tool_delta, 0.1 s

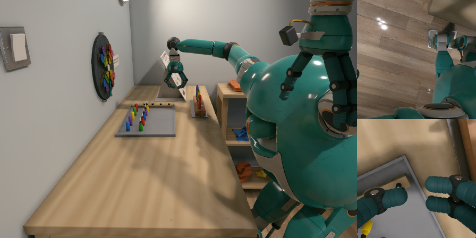R -10 330 1361, 6 100 -1, 94 -6 -35, 17, tips 0 -18 130, 12 16 131, -12 17 131. L 238 132 433, 0 100 0, -25 0 97, 126, tips 0 75 145, 12 -74 147, -12 -74 147. Base. Camera 441, 0 35 94, 100 0 0

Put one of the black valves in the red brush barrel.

R482482529502495517501t500500500i500500500m500499500 L500500500 B500500500
